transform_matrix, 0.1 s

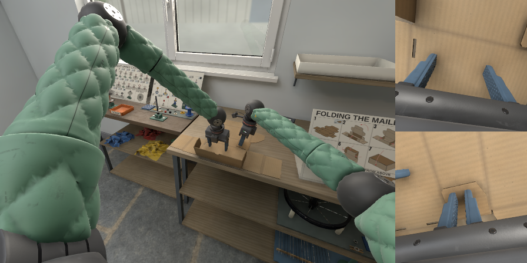R 896 316 782, -3 17 -98, 99 17 0, 14. L 798 404 777, 26 4 -97, 16 -99 0, 79. Base. Camera 135 58 1326, 69 50 -52, 58 -81 0
right matrix: -0.167 0.986 -0.026 0.896 0.970 0.169 0.172 0.316 0.174 0.004 -0.985 0.782; gripper: 0.014
left matrix: 0.953 0.162 0.257 0.798 0.156 -0.987 0.043 0.404 0.260 -0.001 -0.966 0.777; gripper: 0.079
base: 0.000 0.000 0.000

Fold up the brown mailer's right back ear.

right matrix: -0.167 0.984 -0.059 0.895 0.980 0.172 0.100 0.316 0.109 -0.041 -0.993 0.790; gripper: 0.054
left matrix: 0.953 0.166 0.255 0.798 0.160 -0.986 0.042 0.403 0.258 0.000 -0.966 0.768
base: 0.000 0.000 0.001
